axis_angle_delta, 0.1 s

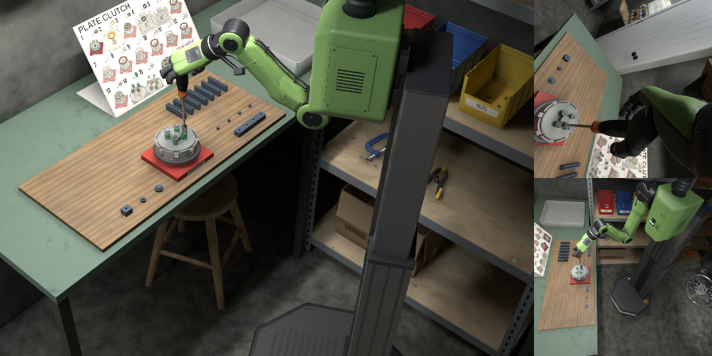R 498 -209 1161, 36 -50 -79, 81 58 0, 52, tips 15 13 124, 24 80 125, 6 80 125, -10 40 66. Base. Camera -8 1325 2317, 12 -72 -69, -98 -20 4

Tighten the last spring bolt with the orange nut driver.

position: 0.1 0.0 0.0; rotation: 0.97 0.10 -0.24 0.1; gripper: 5.2; thumb: 0.0 0.0 0.0; index: 0.0 0.1 0.0; middle: 0.0 0.0 0.0; ring: 0.0 0.1 0.0
base: 0.0 0.0 0.0
